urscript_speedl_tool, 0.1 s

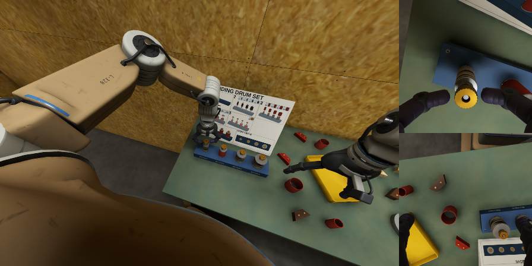R 337 396 129, 0 100 0, -88 0 47, 126, tips 0 -74 146, 0 74 147. L 31 554 376, 0 100 0, 100 0 5, 35, tips 0 26 130, 0 -25 130. Base. Head 28 51. Camera 658, 0 78 62, 100 0 0

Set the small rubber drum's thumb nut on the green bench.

speedl(in_tool([0.000, 0.000, 0.000, 0.00, 0.00, 0.00]), a=5) # right
rq_move(0) # right
set_thumb([0.000, 0.000, 0.000]) # right
set_index([0.000, 0.000, 0.000]) # right
speedl(in_tool([-0.004, 0.002, -0.003, 0.00, 0.00, 2.04]), a=5) # left
rq_move(190) # left
set_thumb([0.000, -0.034, 0.000]) # left
set_index([0.000, 0.026, 0.000]) # left
set_base([0.000, 0.000, 0.00])
set_head([0.00, 0.00])
